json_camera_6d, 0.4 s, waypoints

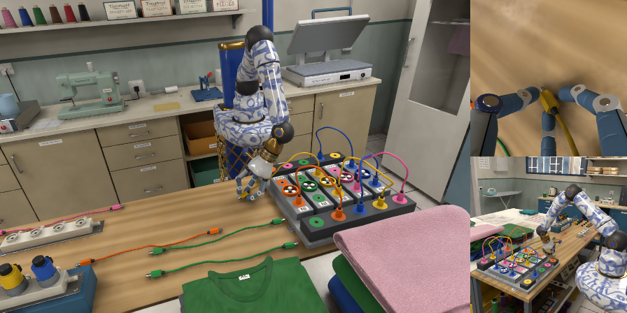R 36 128 983, -46 82 34, 86 34 37, 28, tips 0 -21 146, 19 11 146, -19 11 146. Base. Camera 612, -7 -87 -48
{"arm": {"position": [0.036, 0.128, 0.983], "rotation": [-0.192, -0.468, 0.863, 0.865, 0.335, 0.374], "gripper": 0.028, "thumb": [0.000, -0.021, 0.146], "index": [0.019, 0.011, 0.146], "middle": [-0.019, 0.011, 0.146]}, "base": [0.000, 0.000, 0.000]}

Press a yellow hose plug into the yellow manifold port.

{"arm": {"position": [0.039, 0.129, 0.984], "rotation": [-0.196, -0.471, 0.860, 0.869, 0.322, 0.374], "gripper": 0.000, "thumb": [0.000, -0.004, 0.138], "index": [-0.002, -0.001, 0.134], "middle": [0.002, -0.001, 0.134]}, "base": [0.000, 0.000, 0.000]}
